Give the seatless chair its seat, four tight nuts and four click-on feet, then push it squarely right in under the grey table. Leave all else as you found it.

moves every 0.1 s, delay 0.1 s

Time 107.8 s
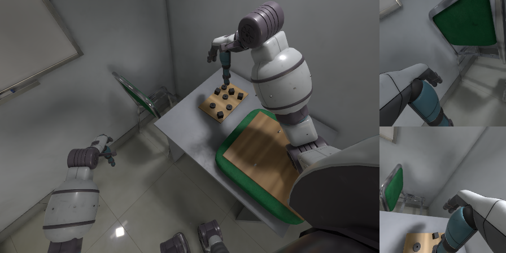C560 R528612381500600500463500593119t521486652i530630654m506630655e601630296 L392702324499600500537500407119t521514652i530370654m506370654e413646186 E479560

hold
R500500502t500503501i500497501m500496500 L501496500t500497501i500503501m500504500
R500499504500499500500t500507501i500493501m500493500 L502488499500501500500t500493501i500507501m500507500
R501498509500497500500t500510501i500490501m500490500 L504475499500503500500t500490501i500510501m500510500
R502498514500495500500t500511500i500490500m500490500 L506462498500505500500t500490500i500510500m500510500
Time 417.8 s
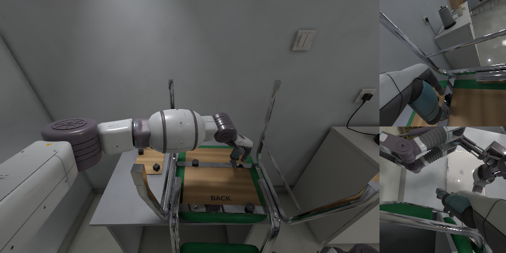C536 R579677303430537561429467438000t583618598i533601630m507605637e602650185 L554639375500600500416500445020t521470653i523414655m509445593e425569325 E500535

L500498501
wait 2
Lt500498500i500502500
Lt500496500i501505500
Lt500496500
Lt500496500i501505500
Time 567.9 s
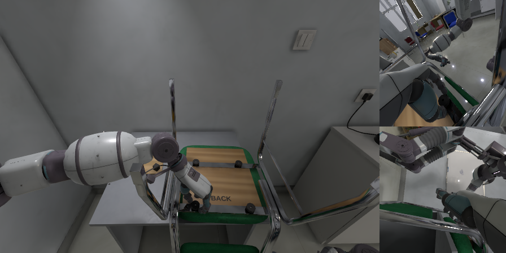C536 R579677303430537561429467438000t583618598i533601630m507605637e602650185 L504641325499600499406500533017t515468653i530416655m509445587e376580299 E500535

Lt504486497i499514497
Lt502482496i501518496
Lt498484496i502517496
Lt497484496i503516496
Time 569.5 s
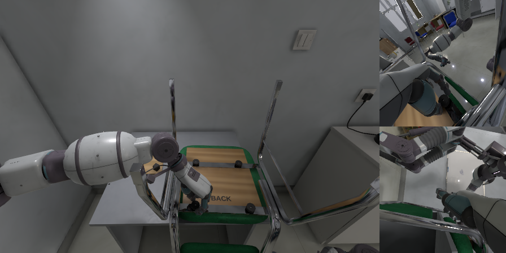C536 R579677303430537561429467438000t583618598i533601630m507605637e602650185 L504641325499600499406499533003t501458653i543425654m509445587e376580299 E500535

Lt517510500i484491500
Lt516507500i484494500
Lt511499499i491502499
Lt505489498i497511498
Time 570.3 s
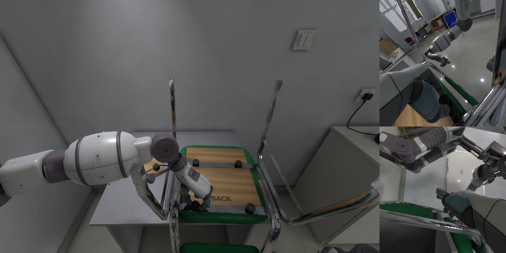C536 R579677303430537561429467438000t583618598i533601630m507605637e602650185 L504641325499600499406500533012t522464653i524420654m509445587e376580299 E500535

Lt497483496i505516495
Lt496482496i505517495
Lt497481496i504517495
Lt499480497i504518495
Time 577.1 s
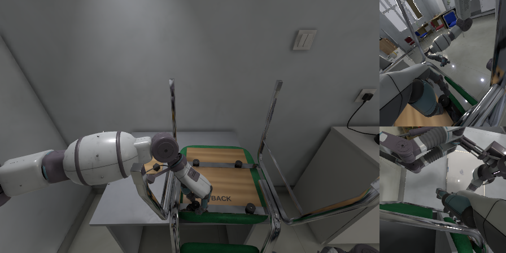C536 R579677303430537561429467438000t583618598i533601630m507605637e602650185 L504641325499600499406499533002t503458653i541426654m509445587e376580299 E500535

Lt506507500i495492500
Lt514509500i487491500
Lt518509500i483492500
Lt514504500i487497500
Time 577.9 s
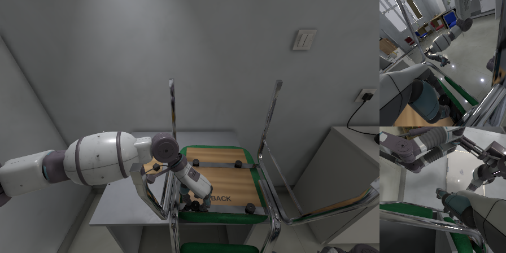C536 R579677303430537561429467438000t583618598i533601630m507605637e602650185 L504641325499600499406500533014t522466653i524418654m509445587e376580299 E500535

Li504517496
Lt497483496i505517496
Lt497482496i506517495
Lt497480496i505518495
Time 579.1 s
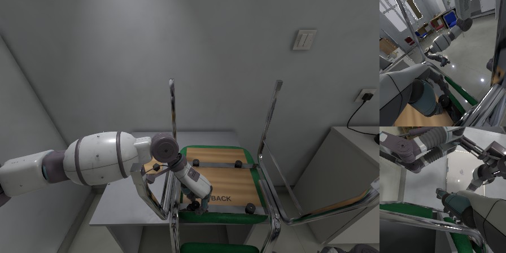C536 R579677303430537561429467438000t583618598i533601630m507605637e602650185 L504641325499600499406499533002t502458653i542426654m509445587e376580299 E500535

Lt511509500i491491500
Lt517510500i484491500
Lt516507500i484494500
Lt510499500i490502500
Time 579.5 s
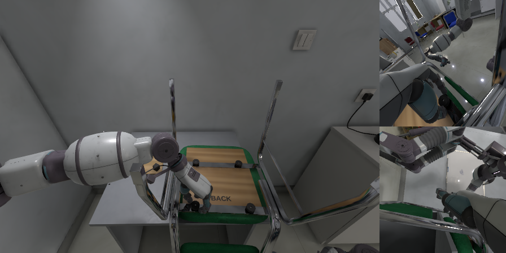C536 R579677303430537561429467438000t583618598i533601630m507605637e602650185 L504641325499600499406500533015t512466653i533416654m509445587e376580299 E500535

Lt505489498i497511498
Lt503482497i501518497
Lt498484496i502516496
Li503516496
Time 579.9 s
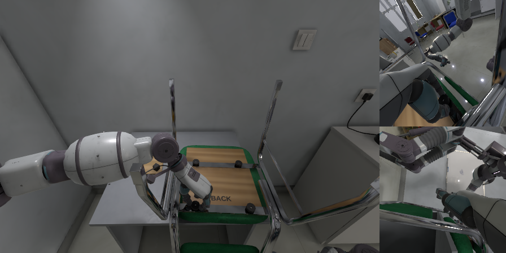C536 R579677303430537561429467438000t583618598i533601630m507605637e602650185 L504641325499600499406500533012t522464653i523420654m509445587e376580299 E500535

Lt497484496i504516495
Lt497483496i505516495
Lt497482496i506517495
Lt497481496i505517495
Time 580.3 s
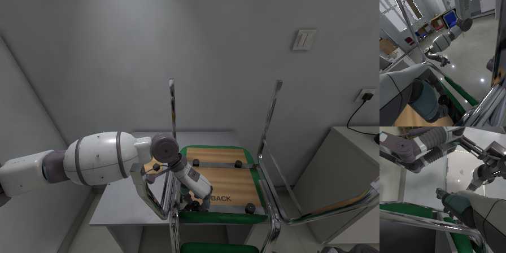C536 R579677303430537561429467438000t583618598i533601630m507605637e602650185 L504641325499600499406500533010t516464653i527421654m509445587e376580299 E500535

Lt499480497i504518495
Lt501480497i502518495
Lt503480498i500518496
Lt496497500i503502500
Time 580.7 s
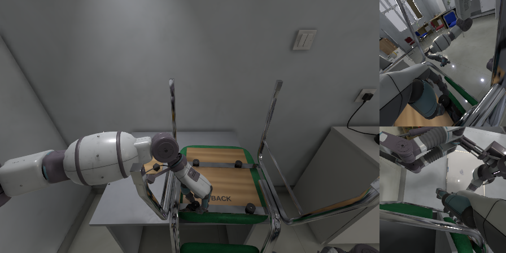C536 R579677303430537561429467438000t583618598i533601630m507605637e602650185 L504641325499600499406499533003t507458653i538426654m509445587e376580299 E500535

Lt496501500i504498500
Lt495502500i504497500
Lt500504500i501495500
Lt507508500i493492500
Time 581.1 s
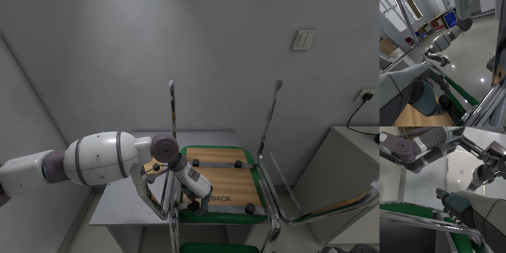C536 R579677303430537561429467438000t583618598i533601630m507605637e602650185 L504641325499600499406499533004t501459653i543425654m509445587e376580299 E500535

Lt515510500i485490500
Lt517509500i483493500
Lt513503500i488499500
Lt507493498i495508498
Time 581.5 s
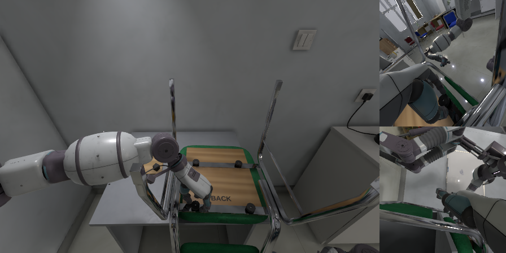C536 R579677303430537561429467438000t583618598i533601630m507605637e602650185 L504641325499600499406500533019t518469653i526415654m509445587e376580299 E500535

Lt503484497i500515497
Lt502482496i502517496
L500500500t498484496i503516496
Lt497484496
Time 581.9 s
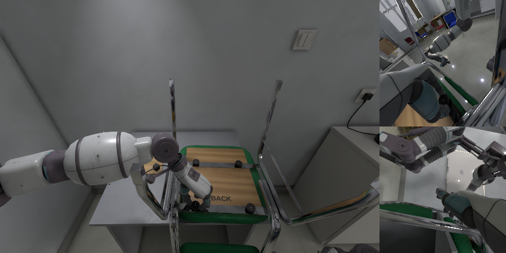C536 R579677303430537561429467438000t583618598i533601630m507605637e602650185 L504641325499600499406500533012t522465653i523419654m509445587e376580299 E500535

Lt497483496i505516495
Lt496482496i505517495
Lt496481496i505518495
Lt497480496i504518495
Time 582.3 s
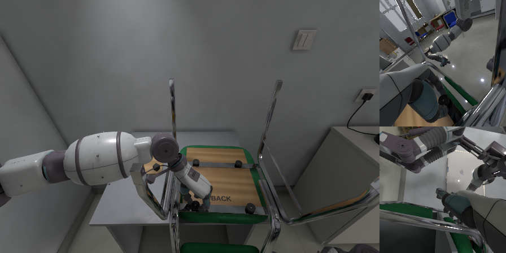C536 R579677303430537561429467438000t583618598i533601630m507605637e602650185 L504641325499600499406500533011t515464653i529420654m509445587e376580299 E500535

Lt499479497i503519495
Lt502479497i501519495
Lt504480497
Lt496499500i503500500
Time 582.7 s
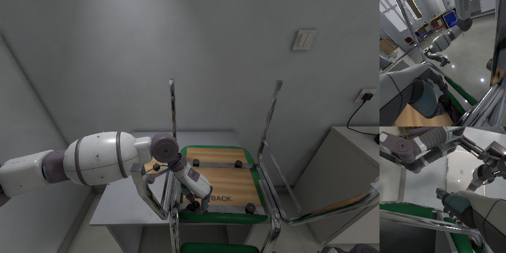C536 R579677303430537561429467438000t583618598i533601630m507605637e602650185 L503641325499600499406499533002t506458653i539427654m509445587e376580299 E500535

Lt495502500i504497500
Lt497503500i503495500
Lt504507500i497493500
Lt512510500i489491500
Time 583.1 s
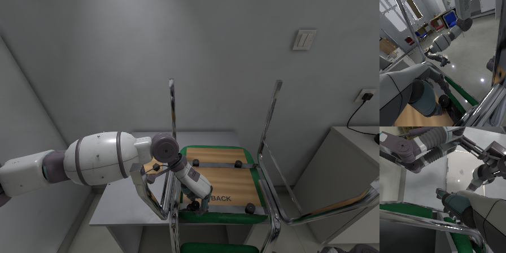C536 R579677303430537561429467438000t583618598i533601630m507605637e602650185 L504641325499600499406499533005t501459653i543424654m509445587e376580299 E500535

Lt517509500i483492500
Lt515505500i485496500
Lt509497499i492504499
Lt504488498i498513498
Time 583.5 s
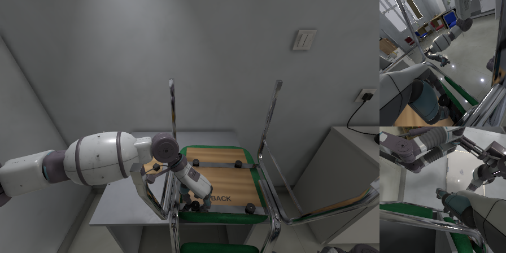C536 R579677303430537561429467438000t583618598i533601630m507605637e602650185 L504641325499600499406500533018t520469653i525415654m509445587e376580299 E500535

Lt503482497i502517497
Lt499484496i503516496
Lt498484496
Lt497484496i504516495
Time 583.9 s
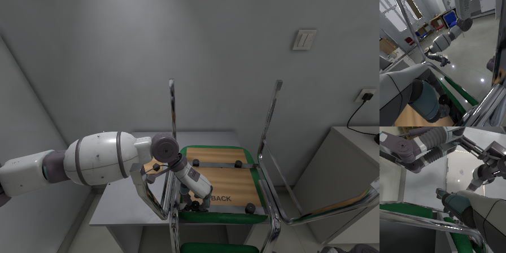C536 R579677303430537561429467438000t583618598i533601630m507605637e602650185 L504641325499600499406500533012t520464653i524419654m509445587e376580299 E500535

Lt498483496i505517495
Lt498482496i505517495
Lt498481497i504517495
Lt500480497i503518495
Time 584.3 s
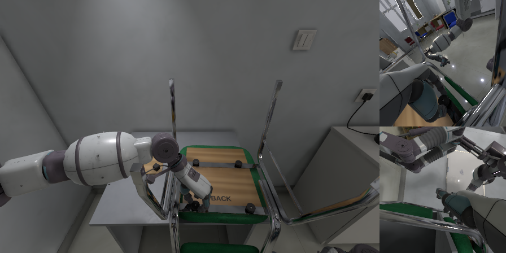C536 R579677303430537561429467438000t583618598i533601630m507605637e602650185 L504641325499600499406500533009t513462652i531422654m509445587e376580299 E500535

Lt501480497i501518495
Li499517495
Lt496499500i503501500
Lt495502501i504498501
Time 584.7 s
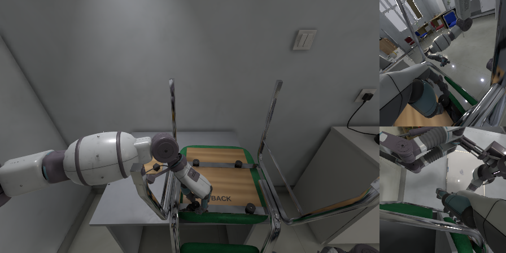C536 R579677303430537561429467438000t583618598i533601630m507605637e602650185 L503641325499600499406499533000t505456652i539428654m509445587e376580299 E500535

Lt496503501i504496501
Lt501505500i500494500
Lt509509500i492491500
Lt516510500i485491500
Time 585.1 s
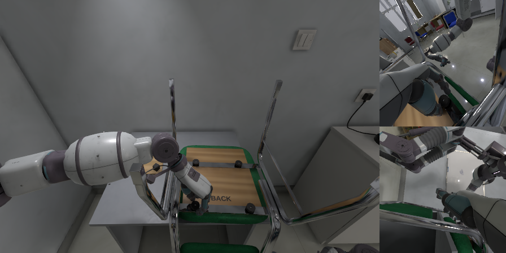C536 R579677303430537561429467438000t583618598i533601630m507605637e602650185 L504641325499600499406499533007t503461653i542422654m509445587e376580299 E500535

Lt517508500i483493500
Lt512501499i489500499
Lt506491498i496509498
Lt503483497i501517497
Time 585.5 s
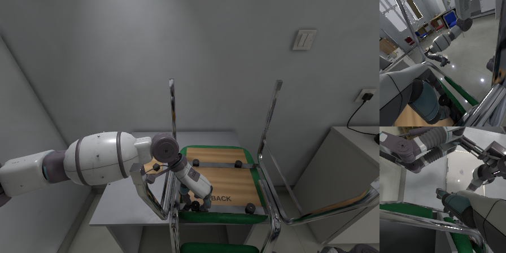C536 R579677303430537561429467438000t583618598i533601630m507605637e602650185 L504641325499600499406500533017t521468653i524416654m509445587e376580299 E500535

Lt498483496i502517496
Li503516496
Lt497484496i504516495
Lt497483496i505516495
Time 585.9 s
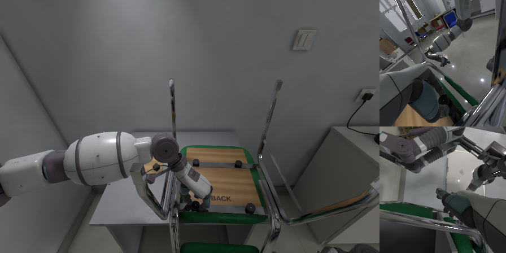C536 R579677303430537561429467438000t583618598i533601630m507605637e602650185 L504641325499600499406500533011t520464653i524420654m509445587e376580299 E500535

Lt497482496i505517495
Lt498481496i505517495
Lt499480497i504518495
Lt500480497i502518495
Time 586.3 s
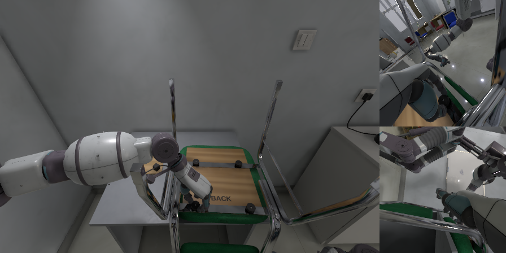C536 R579677303430537561429467438000t583618598i533601630m507605637e602650185 L504641325499600499406499533008t512462653i533422654m509445587e376580299 E500535

Lt502480497i499518495
Lt495496500i503503500
Lt496499500i504500500
Lt496501500i505498500
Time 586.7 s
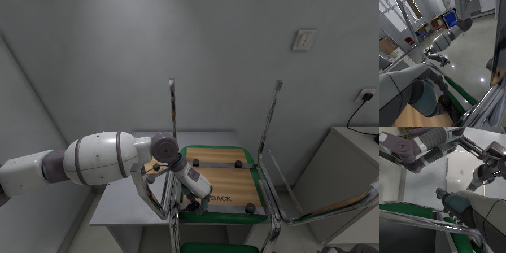C536 R579677303430537561429467438000t583618598i533601630m507605637e602650185 L504641325499600499406499533002t504458653i540426654m509445587e376580299 E500535

Lt499503500i502496500
Lt505507500i495492500
Lt513510500i487490500
Lt518509500i483492500
